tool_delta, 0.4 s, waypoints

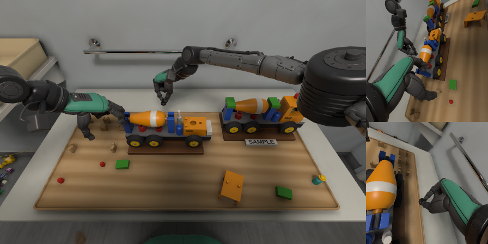R -74 430 477, -6 100 -6, -86 -2 51, 0, tips 15 39 124, 16 57 125, 7 44 66, -10 41 59, -21 40 54. L -220 374 287, -2 100 0, -79 -2 -61, 72, tips 15 -3 124, 23 -91 126, 6 -90 125, -10 -40 66, -22 -40 59. Base. Head 0 43. Camera 1292, 0 77 64, 100 0 0

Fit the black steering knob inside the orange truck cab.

R504499454490534508500t501506498i501494498m500500499r500501499l500501499 L500500500t500500500i500500500m500500500r500500500l500500500 B500500500 E500500
